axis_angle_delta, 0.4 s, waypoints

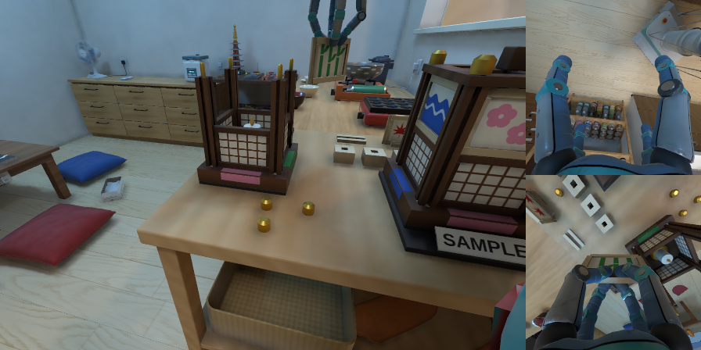R 433 -472 230, 0 0 -100, 74 67 0, 11, tips 0 -12 122, 12 0 122, 0 12 122, -12 0 122. L 338 407 332, 0 0 -100, 0 -100 0, 126, tips 0 73 123, 73 0 123, 0 -73 123, -73 0 123. Base. Head -41 30. Camera 146 -59 230, 66 -57 -50, -65 -76 0

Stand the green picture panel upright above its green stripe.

right position: 0.0 7.9 4.6; rotation: 0.00 -0.01 1.00 25.3; gripper: 0.0; thumb: 0.0 1.7 -1.1; index: -2.6 0.0 -1.8; middle: 0.0 -2.4 -1.6; ring: 2.6 0.0 -1.8
left position: 0.0 0.0 0.0
base: 0.0 0.0 0.0
